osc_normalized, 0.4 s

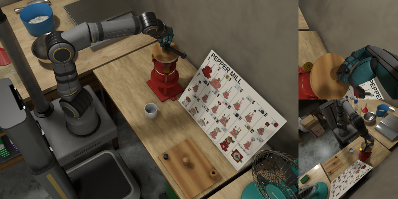R 485 9 295, 7 -8 -99, 94 35 4, 18, tips 13 23 104, 20 54 105, 7 54 105. Base. Camera -64 -731 1183, 31 49 -81, 85 -53 0

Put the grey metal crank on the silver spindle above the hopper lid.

[-0.002, 0.004, -0.038, -0.040, 0.021, 0.007, 0.92, 0.000, 0.000, 0.000, 0.000, 0.000, 0.000, 0.000, 0.000, 0.000, 0.000, 0.000, 0.000]
